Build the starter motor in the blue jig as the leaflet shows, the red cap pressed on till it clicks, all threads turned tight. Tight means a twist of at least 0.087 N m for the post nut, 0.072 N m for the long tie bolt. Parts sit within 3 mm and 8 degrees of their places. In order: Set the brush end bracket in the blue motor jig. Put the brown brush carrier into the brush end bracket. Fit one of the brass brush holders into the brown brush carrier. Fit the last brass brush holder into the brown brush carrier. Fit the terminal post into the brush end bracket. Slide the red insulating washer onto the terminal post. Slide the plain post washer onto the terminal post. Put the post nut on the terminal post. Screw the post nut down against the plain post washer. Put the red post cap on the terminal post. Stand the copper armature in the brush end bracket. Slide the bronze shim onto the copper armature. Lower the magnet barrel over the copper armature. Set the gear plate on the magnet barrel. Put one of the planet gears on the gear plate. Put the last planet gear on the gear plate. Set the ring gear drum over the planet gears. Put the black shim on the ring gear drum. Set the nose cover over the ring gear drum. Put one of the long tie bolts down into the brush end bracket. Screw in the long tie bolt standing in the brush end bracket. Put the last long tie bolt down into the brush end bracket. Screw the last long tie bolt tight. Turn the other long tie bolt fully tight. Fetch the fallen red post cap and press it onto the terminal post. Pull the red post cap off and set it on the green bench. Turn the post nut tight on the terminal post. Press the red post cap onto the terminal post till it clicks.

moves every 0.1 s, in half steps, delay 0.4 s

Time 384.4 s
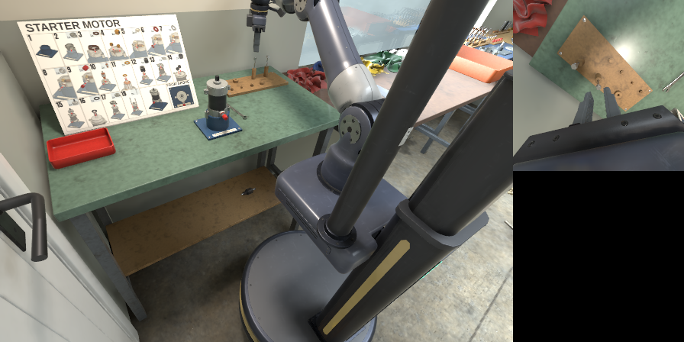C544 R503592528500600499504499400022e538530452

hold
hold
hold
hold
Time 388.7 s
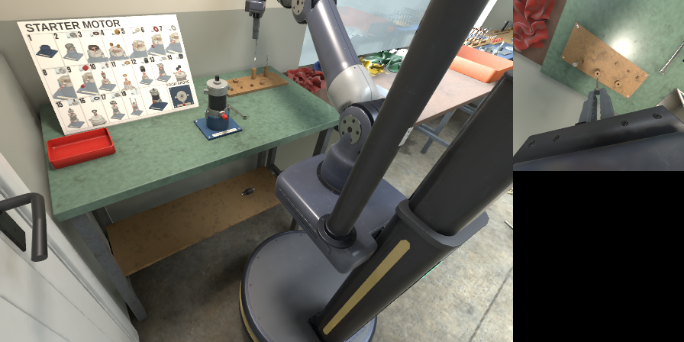C544 R501580528500600499488499401009e537532452

R466462402500486500500
R465460398500484500500
R465462398500484500500
R465460398499482498500
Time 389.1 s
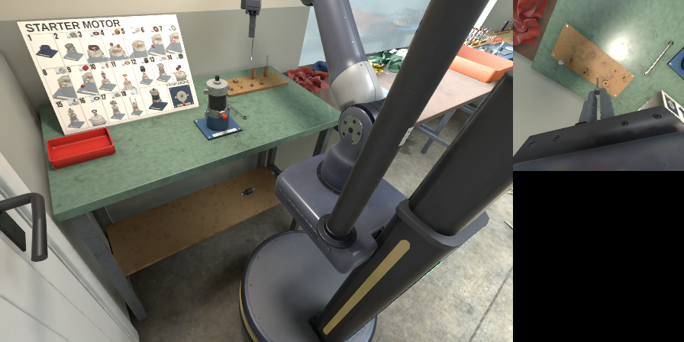C544 R496575515499600500494500400009e537519443

R465458395497480500500
R464460397498480501500
R465460395500480500500
R465460398500480500500
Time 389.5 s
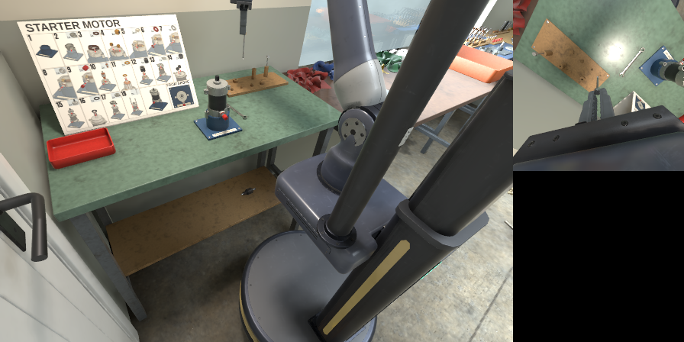C544 R488567493499600500506500400009e538505427

R465462398498478501500
R465474398497476500500
R465488398497476500500
R464506397500476500500
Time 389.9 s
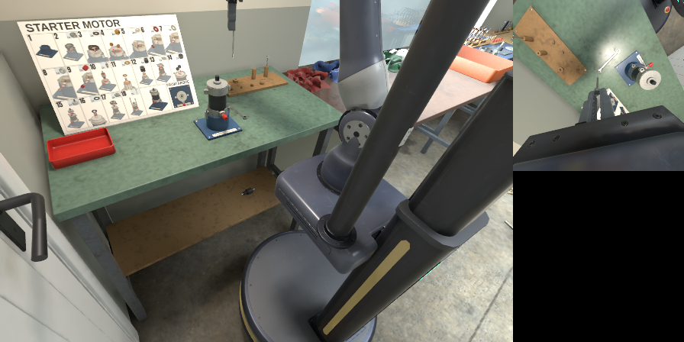C544 R480558470500600500521500402009e540497412

R467520400500476500500
R470528413498478501500
R475530431498482501500
R486522456498490501500
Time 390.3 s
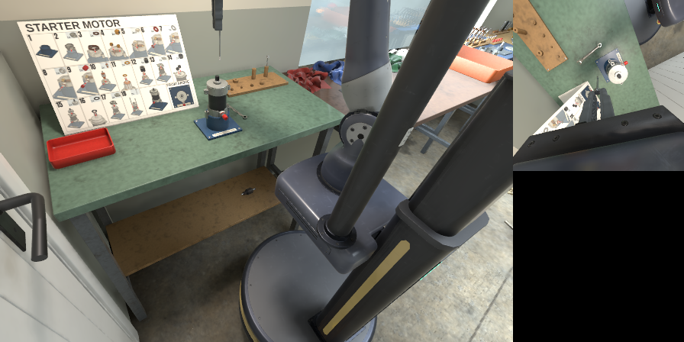C544 R472554448500600499538499408009e542493401

R495514478498496501500
R500506494
hold
hold
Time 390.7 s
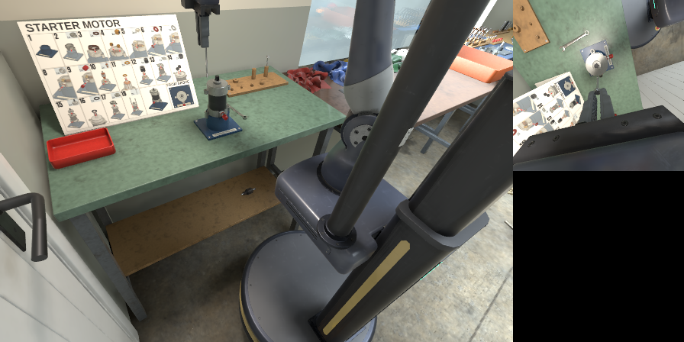C544 R466560430500600500552500415009e542492395

hold
hold
R503500500
hold
R503504500
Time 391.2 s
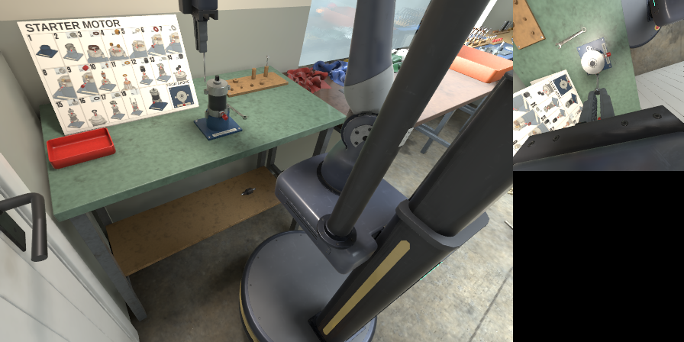C544 R465562429500600499553499415009e542492394

R501508502
R501516502
R501522502
R503520500
R503514500
hold
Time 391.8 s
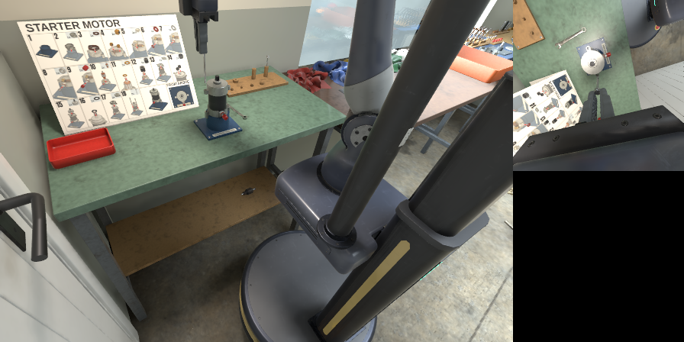C544 R465563429500600499553499415009e541492394

hold
hold
hold
hold
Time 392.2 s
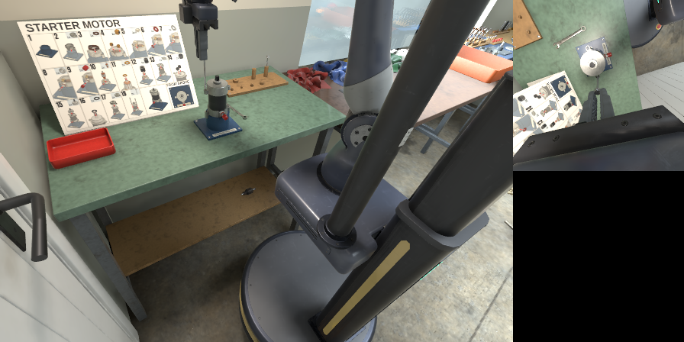C544 R465567429500600499553499415009e541492394

hold
hold
R504500502
hold
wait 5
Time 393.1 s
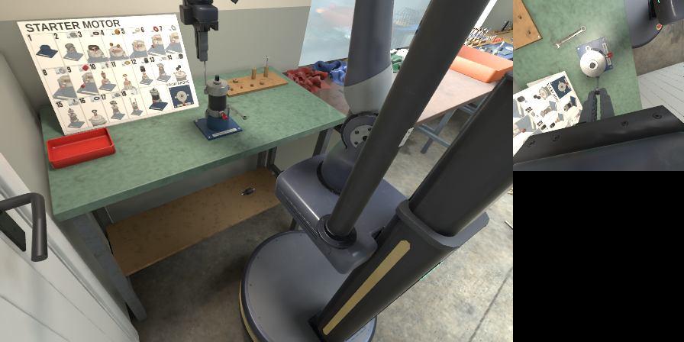C544 R465568429500600499553499415009e541492394

R501498502502500499500
R501500502500498497500
R502504499
R502506499500500500500
R502510499
R503512500
R503512500
R503508500
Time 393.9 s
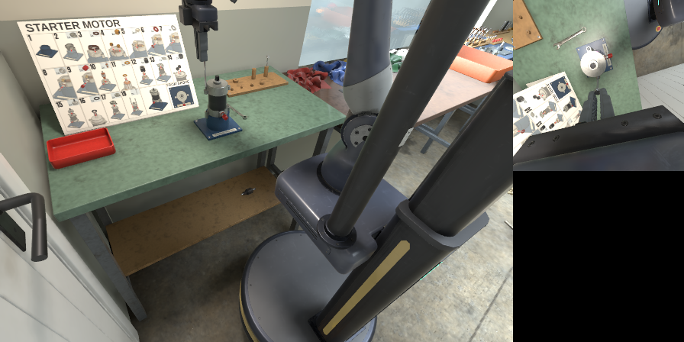C544 R465568429501600499553499415009e540492395

hold
hold
hold
R503508500
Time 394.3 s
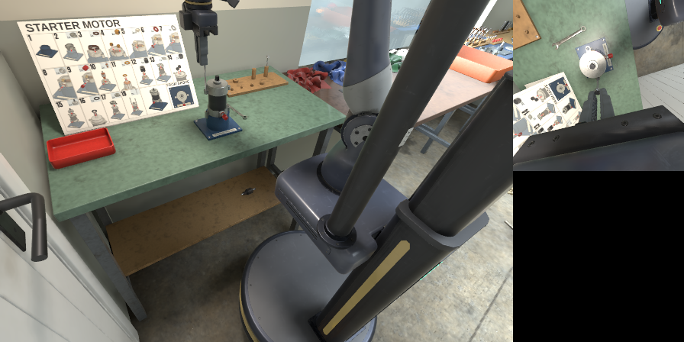C544 R465571429501600499553499415009e540493395

R503518500
R501530502
R501540502
R503546500
R503544500
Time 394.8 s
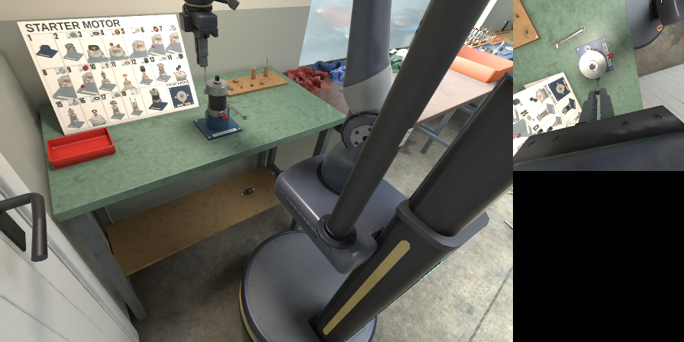C544 R465572429501600499553499415009e539493395

R502532499
R502516499
R502506499
hold
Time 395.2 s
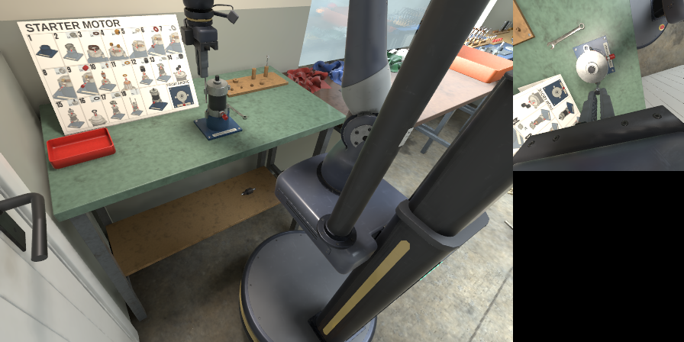C544 R465580429501600499553499415009e537494396

hold
hold
hold
R503500500
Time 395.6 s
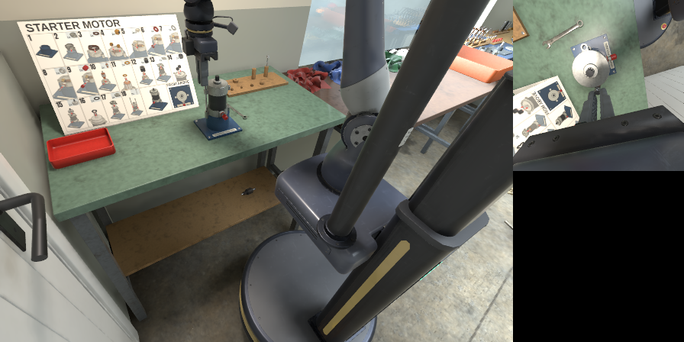C544 R465585429501600499553499415009e536494397

hold
R502504499
R502506499
R503506500
R503504500
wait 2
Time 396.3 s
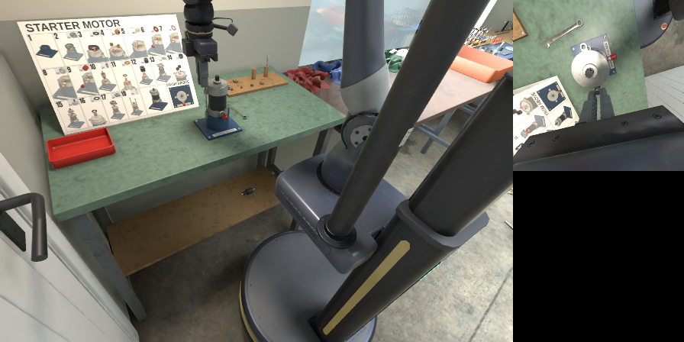C544 R465586429501600499553499415009e536494397

hold
R501502502
R501506502
R503508500
R502506499
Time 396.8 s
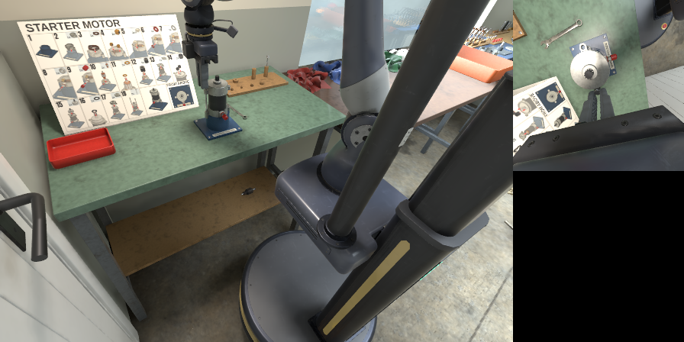C544 R465587429501600499553499415009e535495397

R503502500
hold
hold
R500500503500548500500
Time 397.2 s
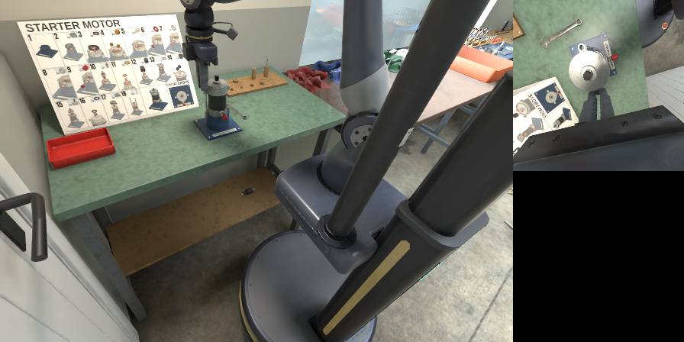C544 R465588429501600499553499415009e535495397

R500498506500588500500
R498498504500564500500
R501498502500516500505
R503498497501454502500
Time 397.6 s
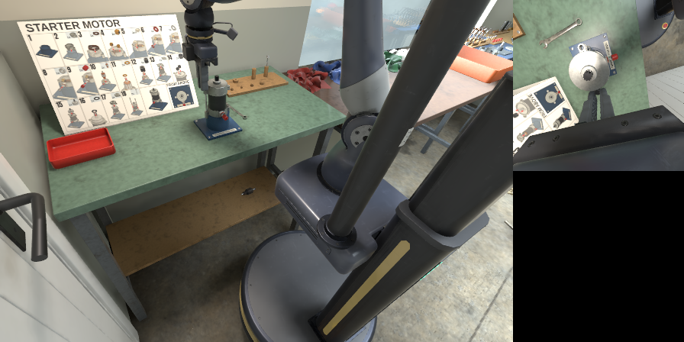C544 R465588429501600499549499413009e535495397

R503498495501406502500
R505498493500386500500
R506500495500392500500
R506500498498432501500
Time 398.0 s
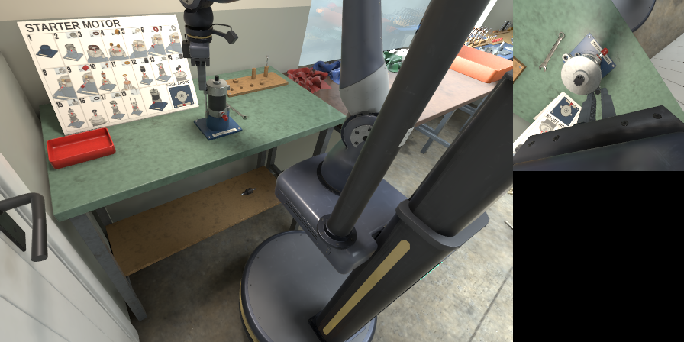C544 R465588429501600499519499402014e534495397

R504498499498484501492
R501498502500546500500
R498498504502594499500
R498498507500616500500
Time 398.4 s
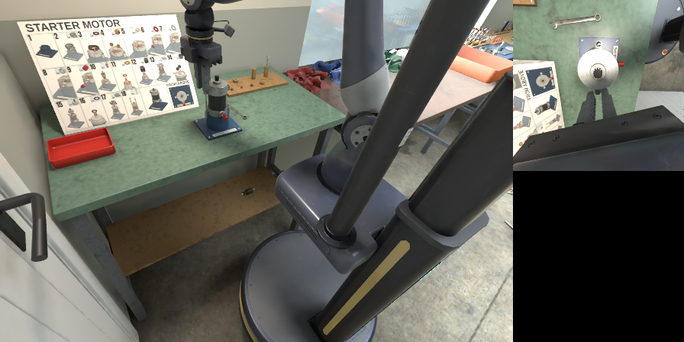C544 R465588428500600500582500443014e535495397

R498498507500612500500
R500498506500570500500
R501498502500516500505
R503498497500454500500
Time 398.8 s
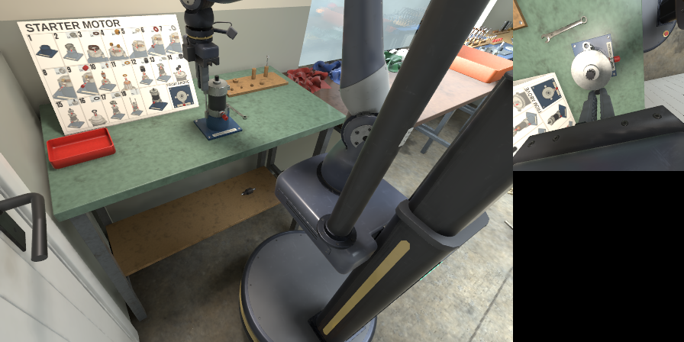C544 R465588429501600500552499414009e535495397

R503498495500406500500
R505500493501386502500
R508500493500390503500
R507498496498430501500
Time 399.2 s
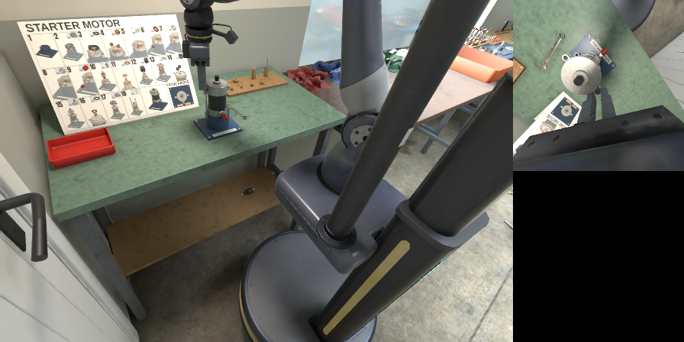C544 R465588429501600499519499402014e534495397

R503498500500484500492
R500500503500546500500
R498500504500594500500
R498500507500616500500
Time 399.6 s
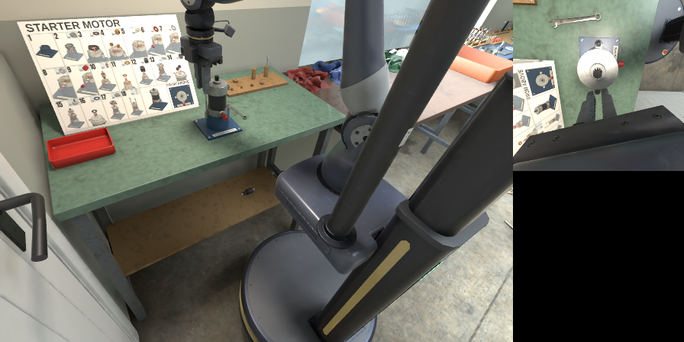C544 R465588428500600500583500444014e536495396

R498500507500610500500
R501500504500568500500
R501500502500518500510
R503500497500456500505
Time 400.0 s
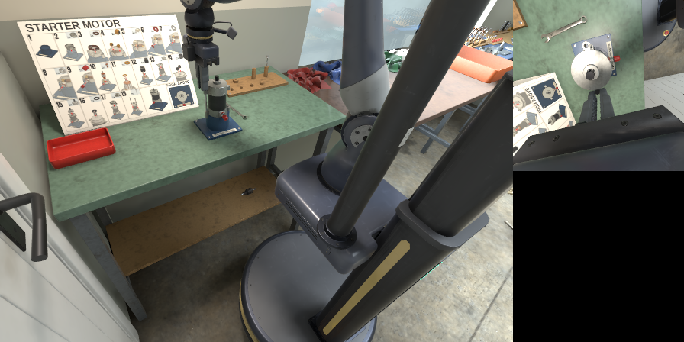C544 R465588429500600500552500414009e535495397

R503500495500406500500
R506498495500386500500
R506498495500390500500
R505498496498432501500
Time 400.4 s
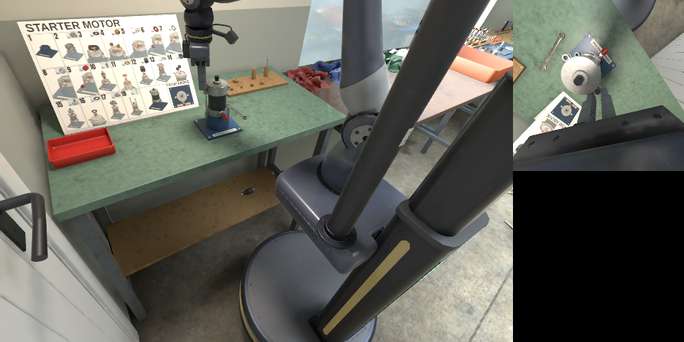C544 R465588429501600499519499402016e535495397

R504498499498482501492
R501498502500546500500
R498498504502594499500
R498498507500614500500
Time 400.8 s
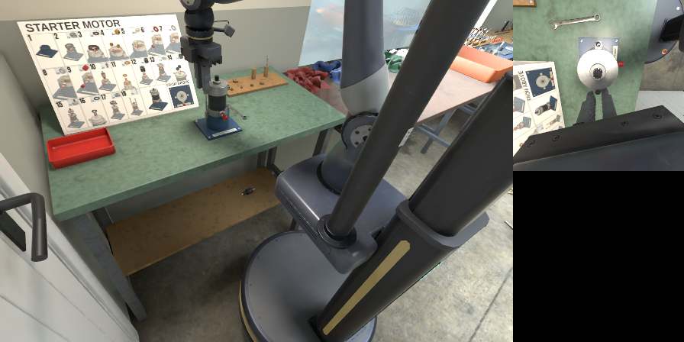C544 R465588428501600500582499443014e535495397

R499498508500608500500
R501498504500570500504
R501498502500518500510
R503498497501454502505
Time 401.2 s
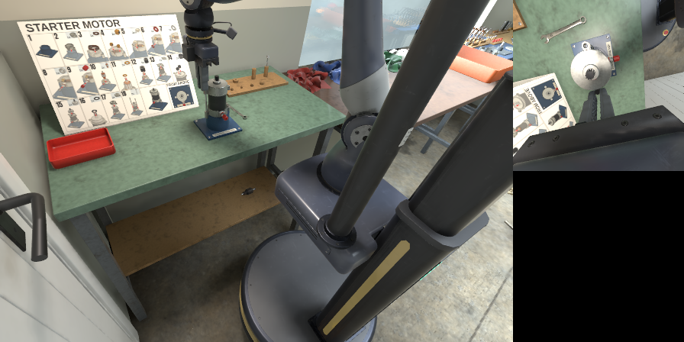C544 R465588429501600500552499414009e535495397

R506500495501406502500
R508500493500386500500
R506498495500388500500
R505498496500430500500
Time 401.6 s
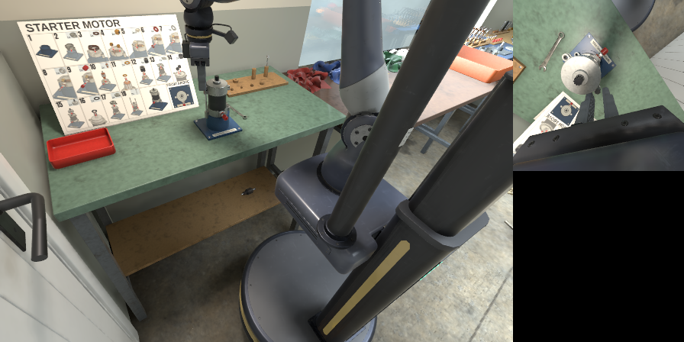C544 R464588429501600499519499402019e534495397

R504500499500484500492
R500500503500546500500
R498500504500594500500
R498500507500614500500
